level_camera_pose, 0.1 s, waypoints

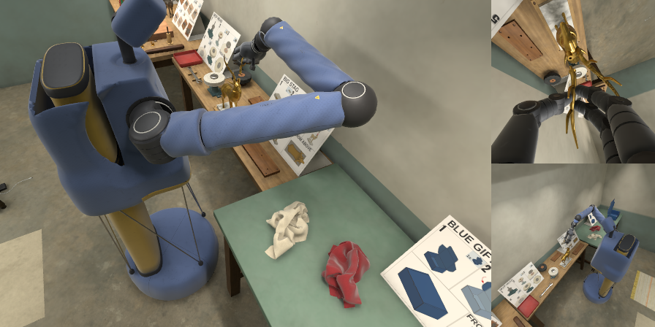R 0 642 1269, -33 67 67, -94 -32 -14, 1, tips 0 -13 176, 15 12 177, -15 11 178. Base. Camera 1773, 2 72 69, 100 -2 0
R500661567467567567406468486001t500500500i500500500m500500500 B500500500

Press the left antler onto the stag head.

R500662568469565569406467488000t500529484i500476488m500474487
